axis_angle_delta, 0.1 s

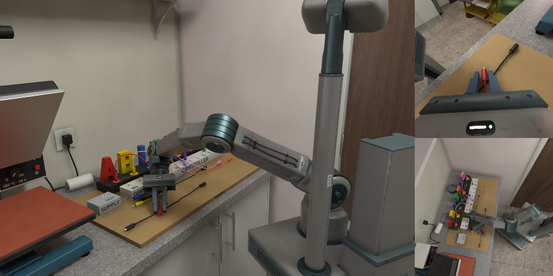R 307 477 34, -73 21 -65, 28 96 0, 20. Base. Camera -652 690 568, 89 -36 -29, -38 -92 -2

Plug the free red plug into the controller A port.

position: 0.0 0.0 -0.2; rotation: -0.59 -0.43 0.68 0.7; gripper: 0.0
base: 0.0 0.0 0.0
